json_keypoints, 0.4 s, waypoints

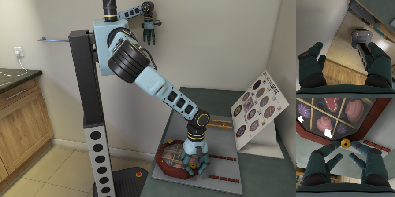R 259 -531 64, -2 -8 -100, 99 -14 -1, 24, tips 18 -20 131, 19 20 131, -19 17 131, -19 -16 131. L 322 359 376, 0 0 -100, 0 -100 0, 106, tips 19 61 131, 19 -61 131, -19 -61 131, -19 61 131. Base. Camera -32 -1072 662, 20 87 -44, 97 -24 -4
{"right": {"points": [261.4, -521.1, 183.3, 237.6, -528.1, 63.9, 280.6, -534.4, 63.6], "thumb": [18.2, -19.7, 131.4], "index": [18.6, 20.0, 131.4], "middle": [-18.6, 16.8, 131.1], "ring": [-18.6, -15.5, 131.2]}, "left": {"points": [322.3, 358.3, 495.8, 322.1, 295.8, 375.6, 321.7, 421.7, 376.0], "thumb": [18.8, 61.0, 131.3], "index": [18.6, -61.1, 131.0], "middle": [-18.6, -61.2, 131.2], "ring": [-18.6, 61.1, 131.2]}, "base": [0.0, 0.0, 0.000]}

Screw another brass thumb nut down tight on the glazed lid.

{"right": {"points": [257.3, -519.3, 183.0, 241.1, -517.1, 63.6, 257.0, -534.6, 63.4], "thumb": [18.2, -2.4, 125.1], "index": [18.6, -4.9, 121.0], "middle": [-18.6, -4.3, 121.0], "ring": [-18.6, 5.6, 121.1]}, "left": {"points": [322.5, 358.0, 495.9, 322.3, 295.3, 375.8, 321.9, 421.3, 376.1], "thumb": [18.9, 60.8, 131.3], "index": [18.6, -61.2, 130.9], "middle": [-18.6, -61.4, 131.2], "ring": [-18.6, 60.7, 131.1]}, "base": [0.0, -0.1, 0.000]}
